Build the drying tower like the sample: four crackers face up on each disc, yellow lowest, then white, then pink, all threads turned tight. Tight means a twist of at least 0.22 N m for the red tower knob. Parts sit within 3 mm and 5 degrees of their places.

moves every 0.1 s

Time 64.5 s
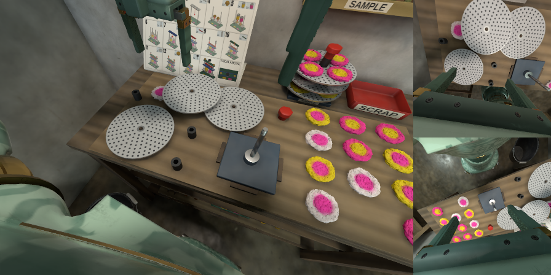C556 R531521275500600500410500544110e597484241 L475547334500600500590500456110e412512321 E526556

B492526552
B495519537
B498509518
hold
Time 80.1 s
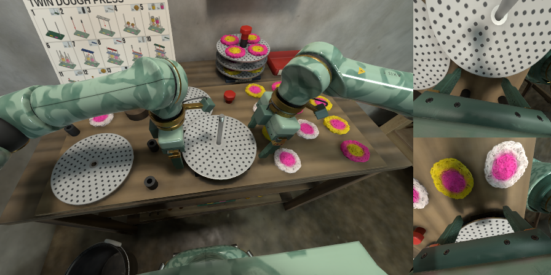C556 R535595312481598497513500401091e613547290 L480596303500600500514500401092e410551289 E493556

hold
R501490499 L500490500
R502482500500498499500 L498481500500501501500
R510484506501487497500 L489479501500506501500
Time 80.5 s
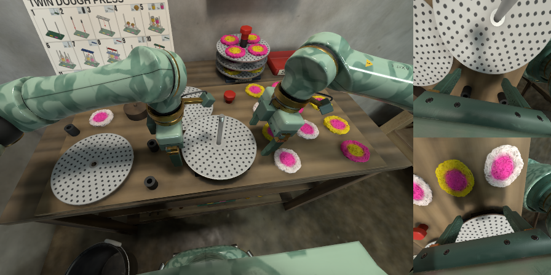C556 R535590312482598497516500401091e613545290 L479591304500600500512500401092e409548290 E493556

R520492512502474495500 L476483503500512502500e484491494
R528500517503465492500 L463488506500518504500e476497489
R532504520505460490497 L454492507500524506500
R530506519506462491500 L446496508501528507500
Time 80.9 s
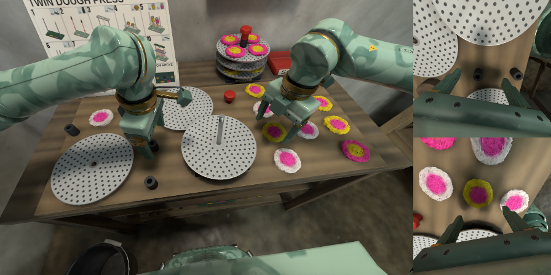C556 R547591319495600496562500422088e614539290 L463586306494600501483500401092e400545286 E493556

R525506516506467494500 L440498510502531508489
R515504509504480497500 L436501511504533509500
L434502512505535510486
L434504513506536509500
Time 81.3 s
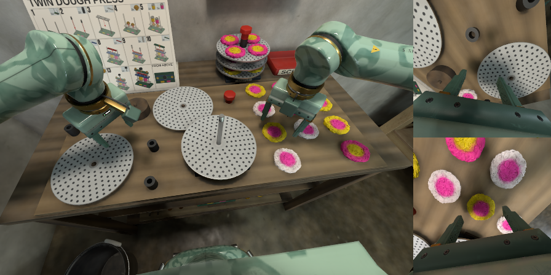C556 R552592323500600500579500439088e616537288 L437587311485598512439501421069e385549273 E493556

R500499500 L435505513507536508489
L436507513508534507500
L439507512508532506488e482531447
L444506511508530505500
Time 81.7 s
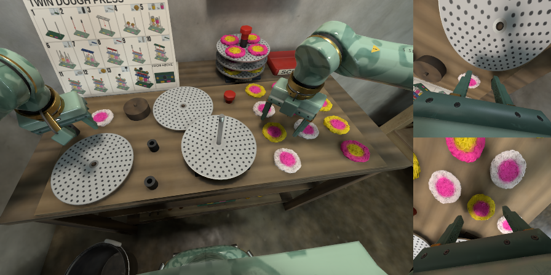C556 R552592323500600500579500439088e616537288 L411589316487595529409501458046e375563252 E493556

L450505510507526504500
L459505508506521502500
L470504506504516501500
L484502503502509501500
